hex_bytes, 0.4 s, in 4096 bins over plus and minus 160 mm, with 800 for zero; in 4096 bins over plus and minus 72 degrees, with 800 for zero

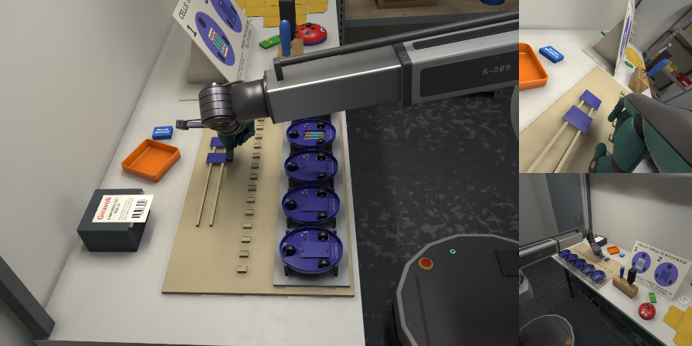R -134 722 835, 0 100 -3, 12 3 99, 21, tips 16 20 105, 16 76 105, 6 36 87, -8 31 78, -18 32 70. Base. Camera 778, -7 69 72, 100 10 0

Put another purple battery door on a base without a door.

96E8778B27D47F97DDC54800800800800800800800800800800800800800800800800800800
